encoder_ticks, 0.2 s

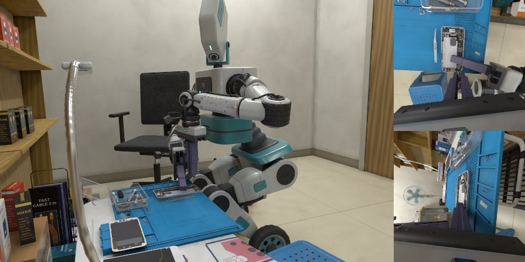R joints 34 -4 -76 82 -141 25 -97, 356 325 18, 18 92 -35, -7 -34 -94, 0. L joints 37 74 -39 134 80 -98 -114, 312 307 66, 0 -1 -100, 21 -98 0, 9. Torso joints 22. Camera 631 1286 373, -32 -93 -16, -94 33 -3
2438,2005,1183,2981,445,2327,944,0,2464,2890,1606,3577,2962,935,750,9,22

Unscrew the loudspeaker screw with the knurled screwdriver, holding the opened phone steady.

2439,2004,1183,2979,445,2330,945,0,2467,2890,1608,3577,2966,931,751,0,21
